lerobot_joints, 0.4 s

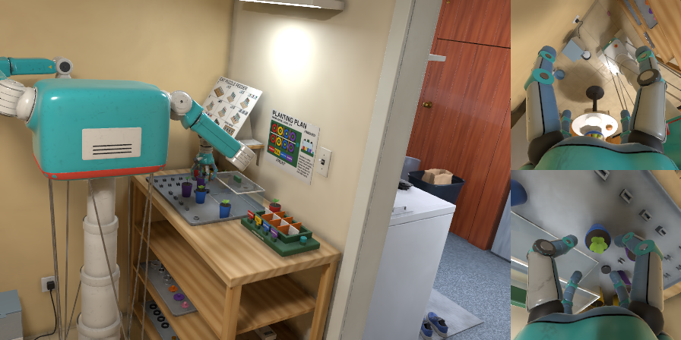R joints -30 48 18 123 53 -96 15, 192 -511 127, -1 0 -100, 99 -17 -1, 70, tips 0 -42 123, 42 0 123, 0 42 123, -42 0 123. L joints 92 34 -71 97 -83 92 -8, 415 51 365, 0 0 -100, 0 -100 0, 126, tips 0 73 123, 73 0 123, 0 -73 123, -73 0 123. Torso joints 667. Base. Camera -1573 418 872, 78 -54 -32, -53 -84 12
{"right_j1.pos": -29.9, "right_j2.pos": 48.4, "right_j3.pos": 18.4, "right_j4.pos": 123.2, "right_j5.pos": 53.4, "right_j6.pos": -96.4, "right_j7.pos": 15.1, "right_grip.pos": 56, "right_thumb_x.pos": 0.0, "right_thumb_y.pos": -42.0, "right_thumb_z.pos": 123.2, "right_index_x.pos": 42.1, "right_index_y.pos": 0.0, "right_index_z.pos": 122.9, "right_middle_x.pos": 0.0, "right_middle_y.pos": 41.7, "right_middle_z.pos": 123.1, "right_ring_x.pos": -41.6, "right_ring_y.pos": 0.0, "right_ring_z.pos": 122.8, "left_j1.pos": 92.0, "left_j2.pos": 34.1, "left_j3.pos": -70.7, "left_j4.pos": 97.3, "left_j5.pos": -82.7, "left_j6.pos": 92.3, "left_j7.pos": -8.0, "left_grip.pos": 100, "left_thumb_x.pos": 0.0, "left_thumb_y.pos": 72.7, "left_thumb_z.pos": 123.1, "left_index_x.pos": 72.8, "left_index_y.pos": 0.0, "left_index_z.pos": 123.1, "left_middle_x.pos": 0.0, "left_middle_y.pos": -72.8, "left_middle_z.pos": 123.1, "left_ring_x.pos": -72.8, "left_ring_y.pos": 0.0, "left_ring_z.pos": 123.1, "t1.pos": 667.2, "forward.pos": 0.0, "left.pos": 0.0, "turn_left.pos": 0.0}

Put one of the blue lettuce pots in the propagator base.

{"right_j1.pos": -29.7, "right_j2.pos": 47.2, "right_j3.pos": 16.3, "right_j4.pos": 121.9, "right_j5.pos": 51.4, "right_j6.pos": -94.5, "right_j7.pos": 14.6, "right_grip.pos": 50, "right_thumb_x.pos": 0.0, "right_thumb_y.pos": -37.5, "right_thumb_z.pos": 123.2, "right_index_x.pos": 37.6, "right_index_y.pos": 0.0, "right_index_z.pos": 122.9, "right_middle_x.pos": 0.0, "right_middle_y.pos": 37.2, "right_middle_z.pos": 123.1, "right_ring_x.pos": -37.1, "right_ring_y.pos": 0.0, "right_ring_z.pos": 122.9, "left_j1.pos": 92.0, "left_j2.pos": 34.1, "left_j3.pos": -70.7, "left_j4.pos": 97.3, "left_j5.pos": -82.7, "left_j6.pos": 92.4, "left_j7.pos": -8.0, "left_grip.pos": 100, "left_thumb_x.pos": 0.0, "left_thumb_y.pos": 72.7, "left_thumb_z.pos": 123.1, "left_index_x.pos": 72.8, "left_index_y.pos": 0.0, "left_index_z.pos": 123.1, "left_middle_x.pos": 0.0, "left_middle_y.pos": -72.8, "left_middle_z.pos": 123.1, "left_ring_x.pos": -72.8, "left_ring_y.pos": 0.0, "left_ring_z.pos": 123.1, "t1.pos": 667.2, "forward.pos": 0.1, "left.pos": -0.1, "turn_left.pos": 0.0}
